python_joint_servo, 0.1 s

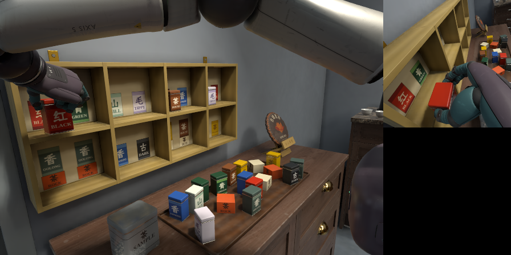R joints -28 64 48 49 80 -101 -8, 669 335 1193, 79 -2 -62, -3 -100 0, 47, tips 15 14 124, 24 76 125, 6 77 125, -10 43 56, -22 42 51. Torso joints 797. Base. Camera 99 472 1241, 70 -68 -22, -70 -71 -4
arm.servo_j([-0.480, 1.112, 0.841, 0.860, 1.395, -1.755, -0.139])
arm.gripper.move(0.047)
arm.move_thumb(0.015, 0.014, 0.124)
arm.move_index(0.024, 0.076, 0.125)
arm.move_middle(0.006, 0.077, 0.125)
arm.move_ring(-0.010, 0.043, 0.056)
arm.move_little(-0.022, 0.042, 0.051)
torso.move(0.797)
base.move(0.000, 0.000, 0.000)

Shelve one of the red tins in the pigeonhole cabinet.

arm.servo_j([-0.516, 1.195, 0.811, 0.653, 1.360, -1.685, -0.261])
arm.gripper.move(0.033)
arm.move_thumb(0.015, 0.030, 0.122)
arm.move_index(0.023, 0.069, 0.124)
arm.move_middle(0.006, 0.068, 0.123)
arm.move_little(-0.022, 0.041, 0.051)
